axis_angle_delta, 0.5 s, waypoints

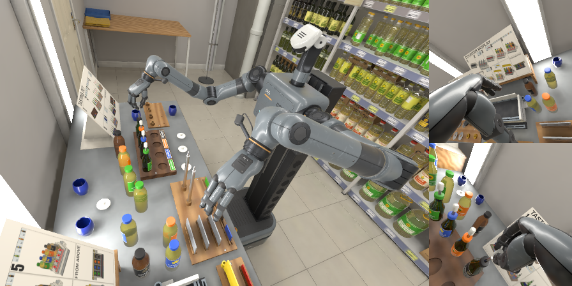R 686 -309 225, 1 -1 -100, 94 33 0, 5, tips 17 37 123, 25 59 124, 6 58 124, -13 42 56. L 558 377 378, 0 0 -100, -91 -42 0, 96, tips 17 13 122, 29 -106 123, 6 -107 125, -18 -107 121. Base. Camera 769 637 815, -39 -66 -64, -91 37 17

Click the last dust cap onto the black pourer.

right position: -0.3 0.1 -0.8; rotation: 0.89 -0.24 0.38 0.2; gripper: 0.0; thumb: 0.3 1.8 -0.7; index: -0.1 -1.1 -0.4; middle: 0.0 -0.8 -0.4; ring: 0.0 0.0 0.0
base: 0.0 0.0 0.0
